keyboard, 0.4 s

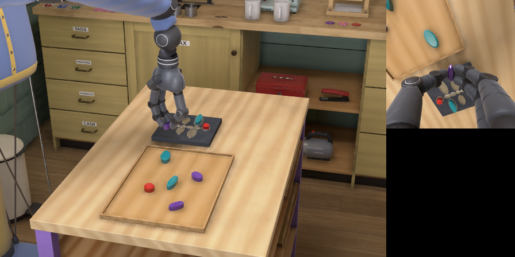R -80 844 1721, -1 100 1, -74 -1 67, 11, tips 0 -18 176, 15 16 178, -15 16 178. Base. Camera 930, 0 45 89, 100 1 0

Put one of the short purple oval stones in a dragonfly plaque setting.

> d30 f1 w78 q16 x11
